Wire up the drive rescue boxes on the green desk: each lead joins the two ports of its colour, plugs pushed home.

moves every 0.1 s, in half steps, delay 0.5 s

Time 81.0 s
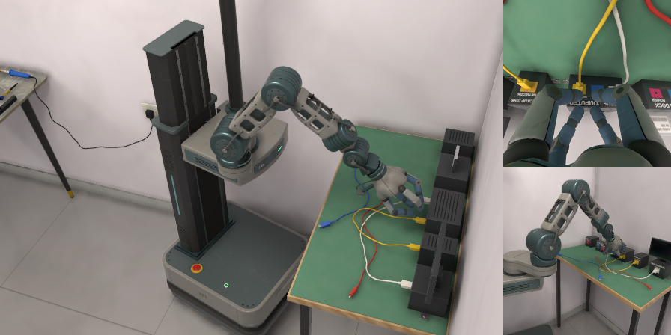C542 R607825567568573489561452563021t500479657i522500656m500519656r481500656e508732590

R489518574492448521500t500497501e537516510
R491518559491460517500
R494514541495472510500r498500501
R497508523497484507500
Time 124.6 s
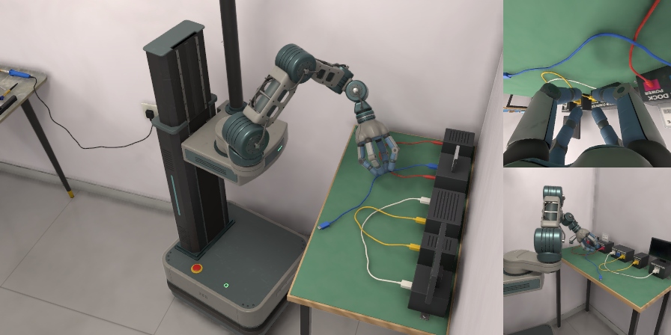C542 R584822600520568430581448472033t500474658i526500657m500525657r475500657e521740632

R435498469500542500500
R454500479500528500500
R475500489501516502500
hold
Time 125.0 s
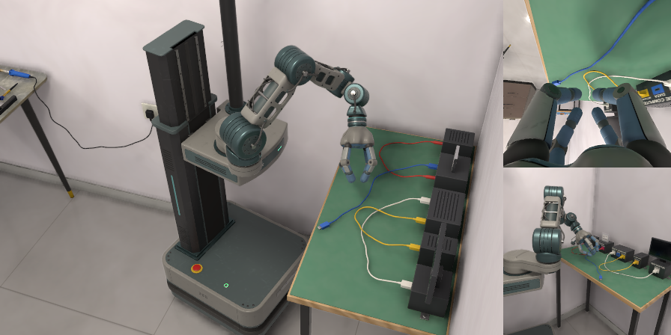C542 R566822592493569428565449445033t500474658i526500657m500525657r474500657e521740630

hold
hold
hold
hold
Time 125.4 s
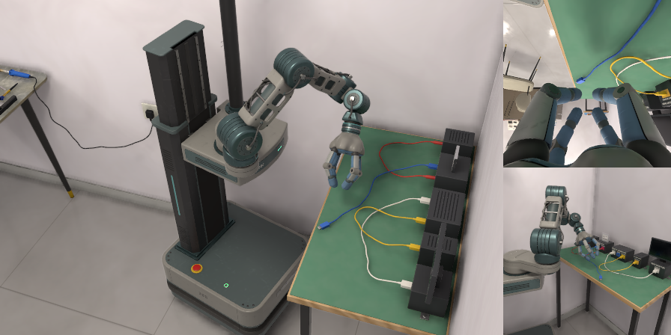C542 R553822586475569432549449429033t500474658i526500657m500526657r474500657e520740626

hold
R497502490500508500500
R494502478500516500500
R491504466500528500500e528496476
R486504457500538500500e541494468
R484508451500546500500e548500464
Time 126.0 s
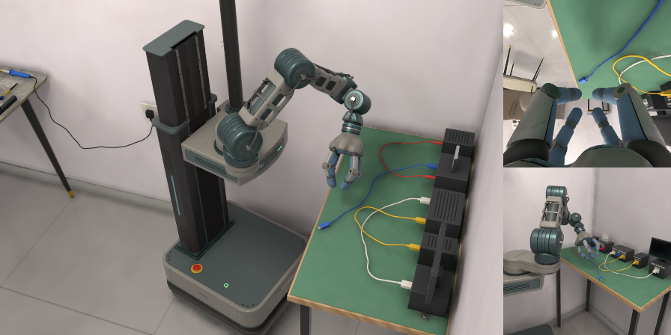C542 R553822586473569433548449428033t500474658i526500657m500526657r474500657e521740626

R482512448500550500500e549506457
R483516449499548498500e548512455
R486520457500544500500e542512458
R488518468500534500500
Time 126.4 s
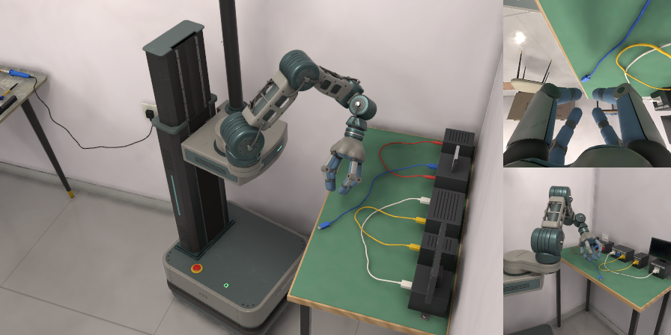C542 R550823580461569439533449421033t500474658i526500657m500526657r474500657e527740621

R492514479500522500500
R495506489499512498500
hold
hold
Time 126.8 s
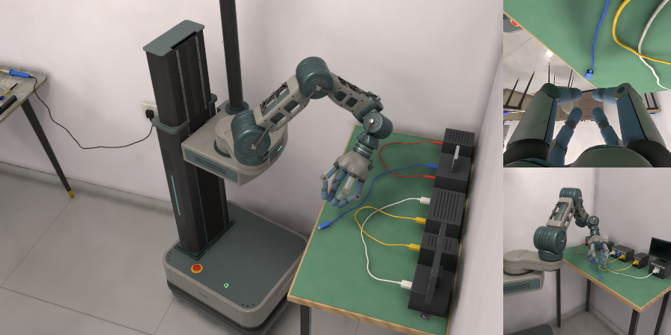C542 R547825571445570454507449414033t500474658i526500657m500526657r474500657e534741614

R500500500
hold
hold
hold
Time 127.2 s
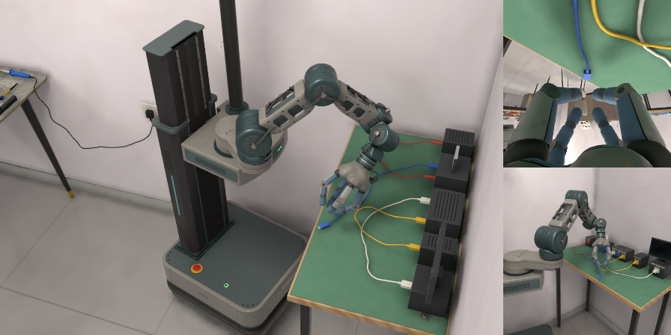C542 R545828567439570463494449414033t500474658i526500657m500526657r474500657e540744608

R496508498
R492518495501502502500
R489528493501504502500
R490536492500506500500
R488536491
R490534492500502500500
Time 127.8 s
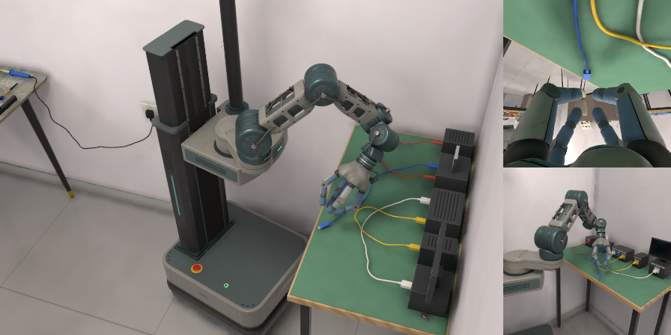C542 R545828567439570463494449414033t500474658i526500657m500526657r474500657e539744608

R492528495500502500500
R496522498
R497514499
R499508498
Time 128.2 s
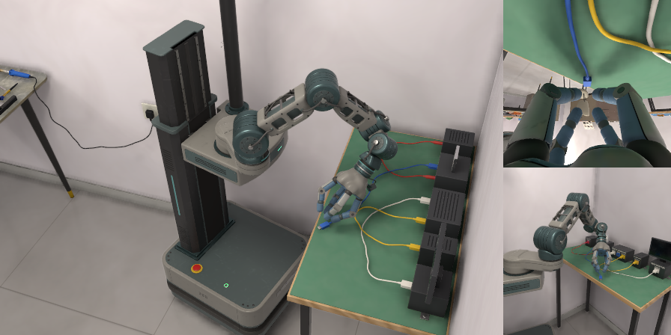C542 R543834566437569465492449414033t500474658i526500657m500526657r474500657e540747606

R500504500
hold
hold
hold
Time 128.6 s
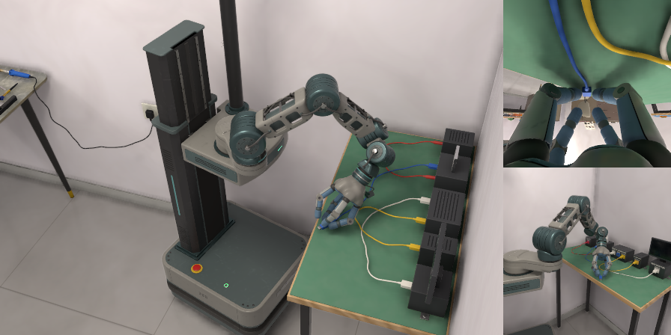C542 R541840565436569465491449415033t500474658i526500657m500526657r474500657e540750605

hold
hold
R500502500t500505500i496500500m500495500r504500500
R499504498
